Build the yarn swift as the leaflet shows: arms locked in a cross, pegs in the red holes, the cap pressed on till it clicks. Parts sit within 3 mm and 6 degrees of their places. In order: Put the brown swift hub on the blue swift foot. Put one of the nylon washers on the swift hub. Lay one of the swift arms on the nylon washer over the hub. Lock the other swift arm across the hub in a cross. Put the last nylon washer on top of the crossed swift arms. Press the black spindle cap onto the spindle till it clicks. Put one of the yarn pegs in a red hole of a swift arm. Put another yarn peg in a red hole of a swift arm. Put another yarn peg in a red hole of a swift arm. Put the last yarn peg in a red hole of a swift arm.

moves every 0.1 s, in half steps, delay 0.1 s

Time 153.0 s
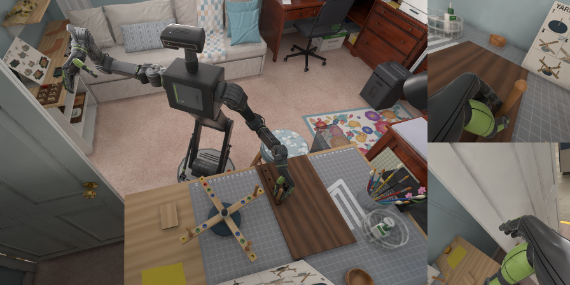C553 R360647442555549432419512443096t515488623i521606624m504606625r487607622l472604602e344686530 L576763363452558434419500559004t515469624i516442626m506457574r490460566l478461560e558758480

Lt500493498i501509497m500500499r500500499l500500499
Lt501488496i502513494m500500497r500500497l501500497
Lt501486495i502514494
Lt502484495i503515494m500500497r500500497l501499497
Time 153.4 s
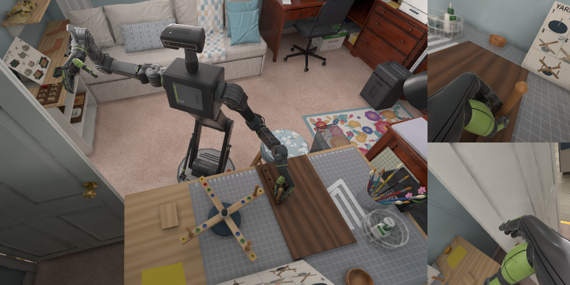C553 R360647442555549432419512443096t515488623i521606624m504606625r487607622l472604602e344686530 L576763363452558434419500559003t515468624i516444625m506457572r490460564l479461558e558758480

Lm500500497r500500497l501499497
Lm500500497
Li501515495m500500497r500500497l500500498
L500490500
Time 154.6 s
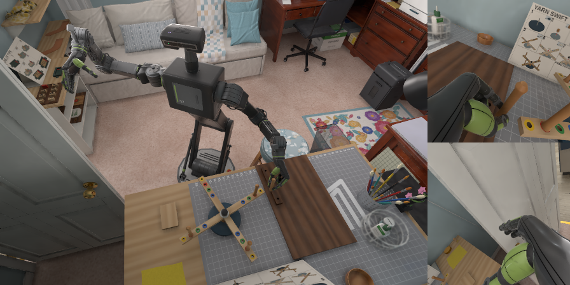C553 R360647442555549432419512443096t515488623i521606624m504606625r487607622l472604602e344686530 L565754372442558443429499571003t515467624i517444626m507455563r490458556l478459551e562753487

L412492531502532502500
L412490515502534500500
L413490505504536500500
L410488497504536500500
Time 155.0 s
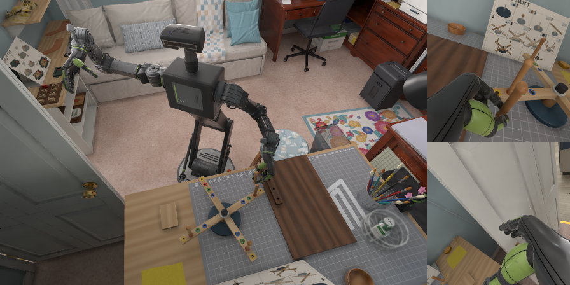C553 R360647442555549432419512443096t515488623i521606624m504606625r487607622l472604602e344686530 L543752380429559462451497587003t515467624i517444626m507455562r490457556l478459551e565749492

L402488492504536502500
L397486489502536502500
L395486489502536500500
L395488489504534500500
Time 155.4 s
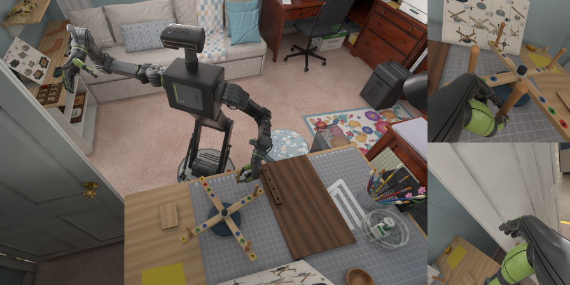C553 R360647442555549432419512443096t515488623i521606624m504606625r487607622l472604602e344686530 L521749379421559483476495597003t515467624i517444626m507455562r490457556l478459551e570749480

L397488489504534500500
L399486490502534502500
L401486490502532502500
L416488491502528500500
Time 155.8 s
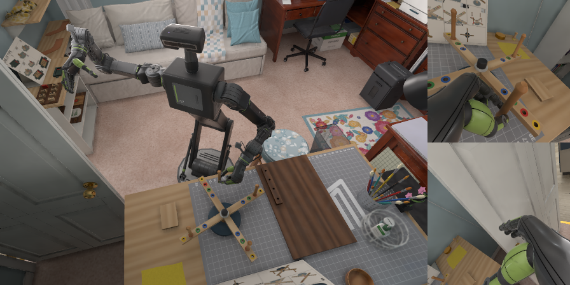C553 R360647442555549432419512443096t515488623i521606624m504606625r487607622l472604602e344686530 L499747378419559505500492600003t515467624i517444626m507455562r490457556l478459551e572750462

L438492494502520500500t503485495
L464494496502512500500
hold
L500498500
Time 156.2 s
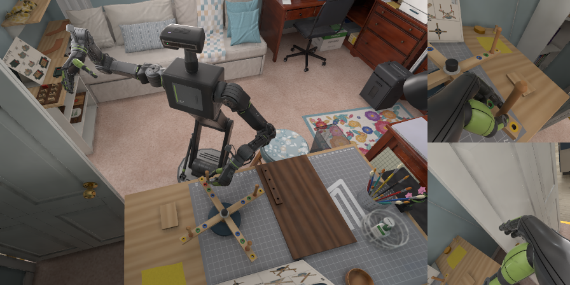C553 R360647442555549432419512443096t515488623i521606624m504606625r487607622l472604602e344686530 L490746378421559514511491599003t516467624i517444626m507455562r490457556l478459551e571749453

hold
hold
L490498495496500504500
L481500492491500505500
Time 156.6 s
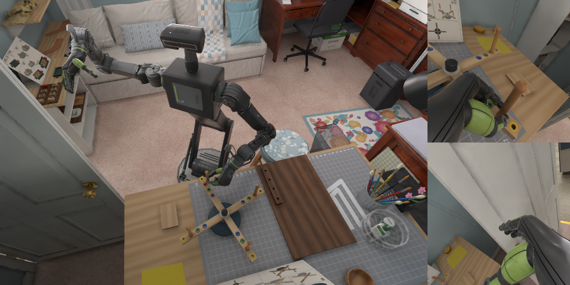C553 R360647442555549432419512443096t515488623i521606624m504606625r487607622l472604602e344686530 L490746378420559513510491599003t516467624i517444626m507455562r490457556l478459551e571749453

L483504494
L490508497
L496508498498498500500
L498508498
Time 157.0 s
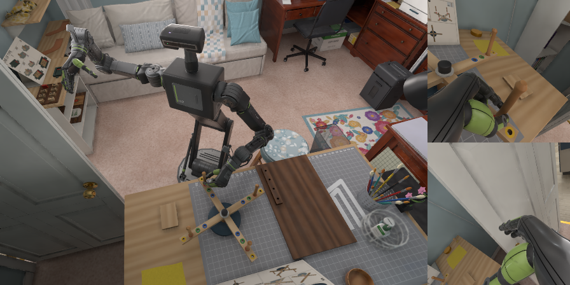C553 R360647442555549432419512443096t515488623i521606624m504606625r487607622l472604602e344686530 L486747376419558511510496599003t516467624i517444626m507455562r490457556l478459551e568752453

L500510500
L502510500
L502506500
hold
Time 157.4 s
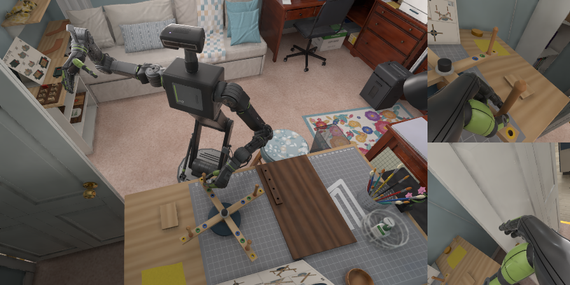C553 R360647442555549432419512443096t515488623i521606624m504606625r487607622l472604602e344686530 L486749376419558510510496599003t516467624i517444626m507455562r490457556l478459551e568752453

hold
L502494500
L502488500
L500484500
L500486500
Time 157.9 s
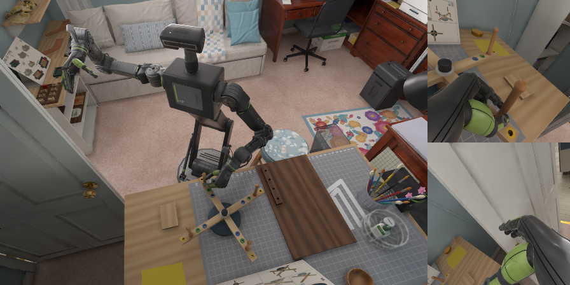C553 R360647442555549432419512443096t515488623i521606624m504606625r487607622l472604602e344686530 L486748376419558510510496599003t516467624i517444626m507455562r490457556l478459551e568752453

hold
L502496500
hold
Lt503485496
hold
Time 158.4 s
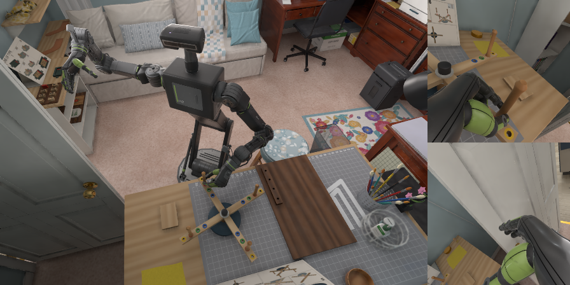C553 R360647442555549432419512443096t515488623i521606624m504606625r487607622l472604602e344686530 L486747376419558510510496599003t516467624i517444626m507455562r490457556l478459551e568752452

hold
L502498500
hold
hold
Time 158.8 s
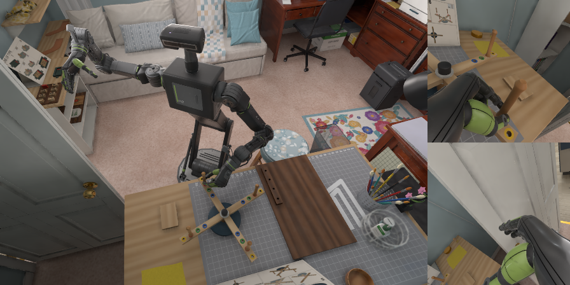C553 R360647442555549432419512443096t515488623i521606624m504606625r487607622l472604602e344686530 L486746376419558510510496599003t516467625i517444626m507455562r490457556l478459551e568752452

hold
L506500503498500500500
L508504503496500502500
L504506502496500502500
L500508500
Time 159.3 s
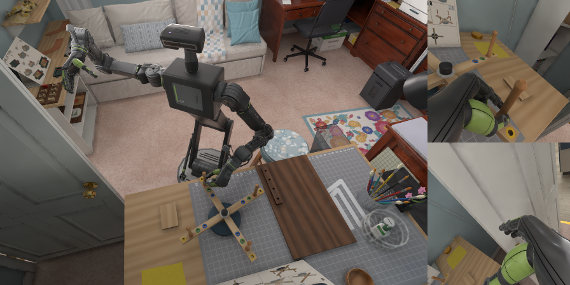C553 R360647442555549432419512443096t515488623i521606624m504606625r487607622l472604602e344686530 L487747377419558509510498599003t517467625i517444626m507455562r490457556l478459551e569752454

L500510500
L500510500
L500506500
hold
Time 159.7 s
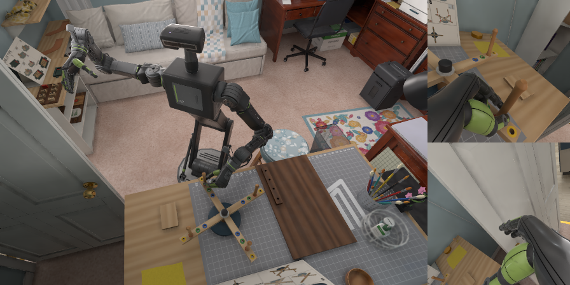C553 R360647442555549432419512443096t515488623i521606624m504606625r487607622l472604602e344686530 L487749377419558509510498599003t516467625i517444626m507455562r490457556l478459551e568752455

hold
L502498500
L502500500
L502508500
L502514500502500502500t502489497i501511496
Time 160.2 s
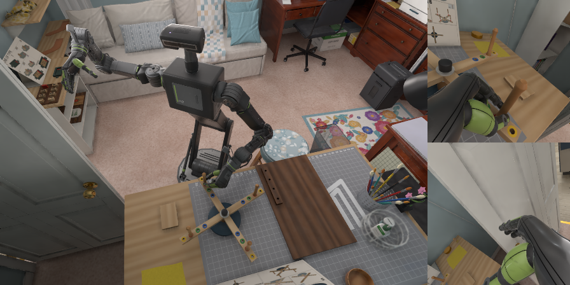C553 R360647442555549432419512443096t515488623i521606624m504606625r487607622l472604602e344686530 L487750377419558509510498599003t517467625i517444626m507455562r490457556l478459551e568752455

L502510500t501496499i500504499
L502504500t500501500i500499500
Lt500503500i500497500
Lt500505500i500495500
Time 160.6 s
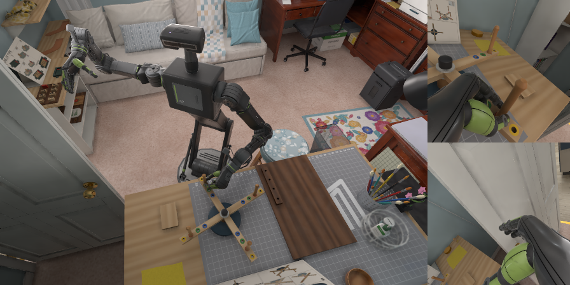C553 R360647442555549432419512443096t515488623i521606624m504606625r487607622l472604602e344686530 L487751377418557509510498599006t516469625i517442626m507455562r490457556l478459551e568753456

Lt499510500i499488499m500501505r500502503l500500503
Lt499506499i499490499m500502507r500504505l500501503
Lt499502500i499494500m500501504r500501505l501502506
Li499499500m500500506r500501503
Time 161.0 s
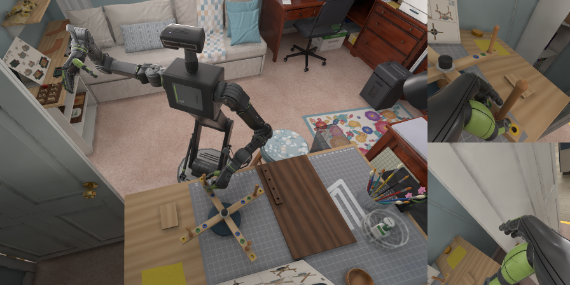C553 R360647442555549432419512443096t515488623i521606624m504606625r487607622l472604602e344686530 L487752377418557509510498599017t516476625i516432625m507456567r490459559l478459553e568753456

Lm500500505r500500502l500500503
L504496500t500499500m500500502r500500502l500500502
L518486498m500500502r500500502l500500502
L537474496t500505500i500494500m500500502r500500502
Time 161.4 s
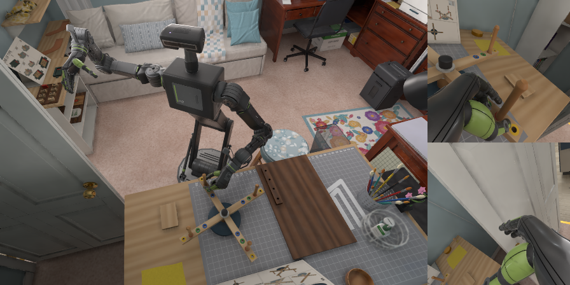C553 R360647442555549432419512443096t515488623i521606624m504606625r487607622l472604602e344686530 L487751377418557509510498599017t515475625i515431625m507456572r490459562l478460558e568753456

L549460495t500515500i500484500r500500502
L553450495r500500502
L555434494i500491500
L557420492
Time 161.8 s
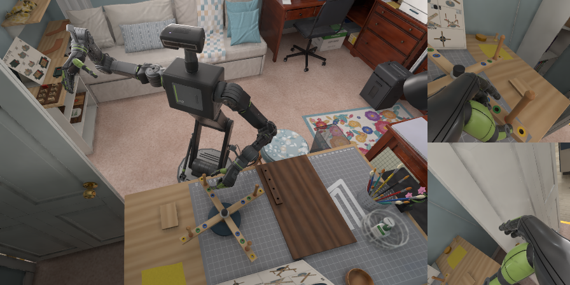C553 R360647442555549432419512443096t515488623i521606624m504606625r487607622l472604602e344686530 L497742376418557509510498599037t515488625i515417625m507456574r490459565l478461559e576746455

L559416494
L555422494t500501500
L543438494
L530456497
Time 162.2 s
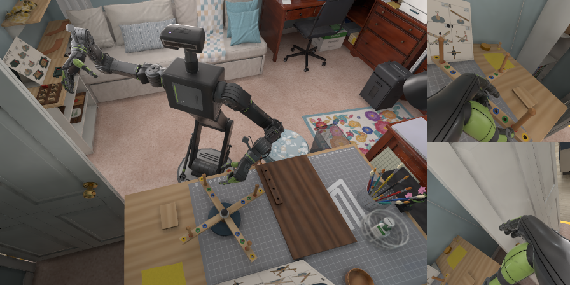C553 R360647442555549432419512443096t515488623i521606624m504606625r487607622l472604602e344686530 L508727374419557509510498599039t515490625i515416626m507456574r490460566l478461559e580740452

L516476500
hold
hold
hold
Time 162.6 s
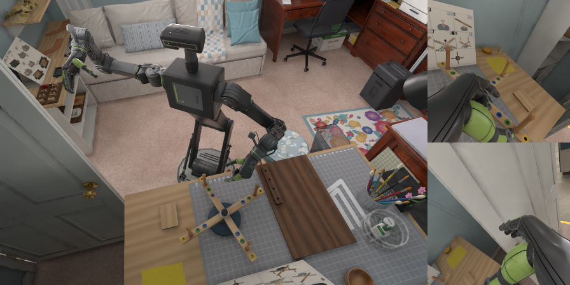C553 R360647442555549432419512443096t515488623i521606624m504606625r487607622l472604602e344686530 L512721374419557510510498599040t515491625i515416626m507456574r490460566l478461559e582738450

hold
hold
hold
hold
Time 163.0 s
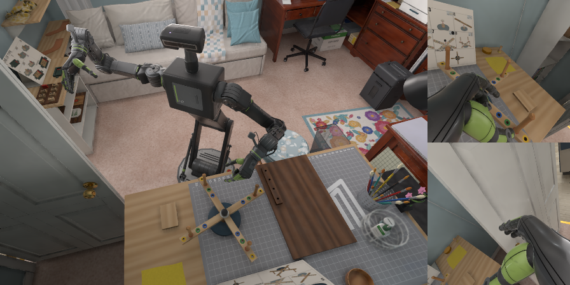C553 R360647442555549432419512443096t515488623i521606624m504606625r487607622l472604602e344686530 L512721374419557510510498599040t515491625i515416626m507456574r490460566l478461559e582738450

hold
hold
hold
hold
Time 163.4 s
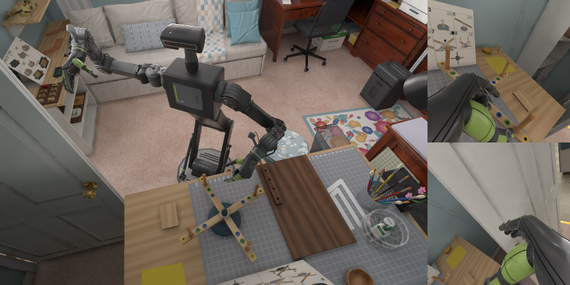C553 R360647442555549432419512443096t515488623i521606624m504606625r487607622l472604602e344686530 L512721374419557510510498599040t515491625i515416626m507456574r490460566l478461559e582738450

done
